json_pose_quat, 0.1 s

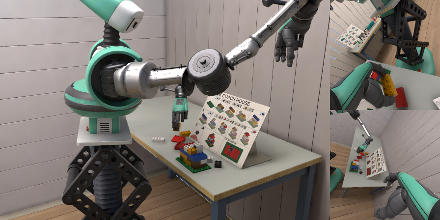R 524 -308 1287, 0 1 -100, 27 96 1, 77, tips 15 1 124, 24 93 125, 6 92 125, -10 40 66, -22 39 59. L 329 267 891, 1 0 -100, 36 93 0, 58, tips 15 -8 124, 24 -80 125, 6 -81 125, -10 -43 56, -22 -42 51. Base. Camera -20 -1161 1426, 19 94 -30, 98 -20 -1
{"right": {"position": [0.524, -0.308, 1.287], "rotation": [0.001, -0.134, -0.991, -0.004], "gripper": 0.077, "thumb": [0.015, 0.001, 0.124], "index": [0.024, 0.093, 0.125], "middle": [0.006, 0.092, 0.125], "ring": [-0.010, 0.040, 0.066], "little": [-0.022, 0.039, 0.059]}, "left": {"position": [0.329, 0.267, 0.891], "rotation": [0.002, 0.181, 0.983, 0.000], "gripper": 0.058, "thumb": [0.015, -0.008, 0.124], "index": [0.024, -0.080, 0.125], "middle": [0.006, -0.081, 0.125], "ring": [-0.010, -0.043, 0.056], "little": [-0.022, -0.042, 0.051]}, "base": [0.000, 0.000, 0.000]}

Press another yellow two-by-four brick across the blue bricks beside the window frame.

{"right": {"index": [0.024, 0.094, 0.125], "little": [-0.021, 0.040, 0.059]}, "left": {"position": [0.339, 0.205, 0.909], "rotation": [0.000, 0.276, 0.961, 0.000], "gripper": 0.043, "thumb": [0.017, -0.043, 0.118], "index": [0.022, -0.062, 0.122], "middle": [0.006, -0.064, 0.121], "ring": [-0.011, -0.044, 0.055], "little": [-0.021, -0.042, 0.051]}}
